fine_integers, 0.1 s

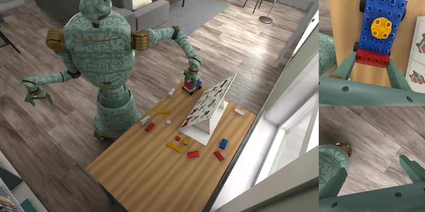R 194 -472 680, 1 0 -100, 5 -100 0, 110. L 167 585 815, 0 0 -100, 80 61 0, 62. Base. Camera 1102 230 1741, -62 10 -78, 9 99 6
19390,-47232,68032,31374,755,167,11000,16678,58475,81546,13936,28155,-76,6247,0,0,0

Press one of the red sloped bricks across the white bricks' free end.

19401,-47208,68063,31366,757,160,11000,16691,58474,80918,13923,28150,-58,5249,21,-8,1
